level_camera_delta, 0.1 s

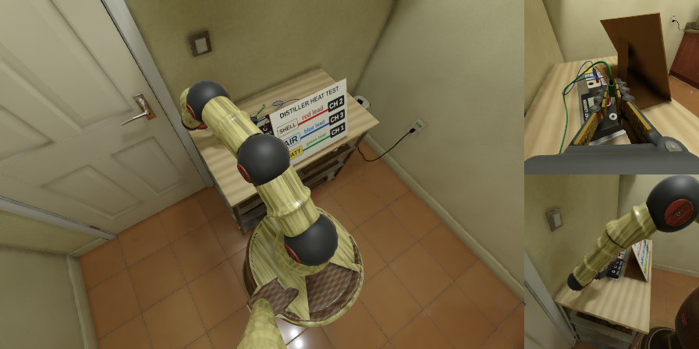R -43 810 687, 94 25 22, 23 -1 -97, 12. Base. Camera 957, 0 90 44, 100 0 0

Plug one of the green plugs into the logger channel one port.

R497512499501500499488
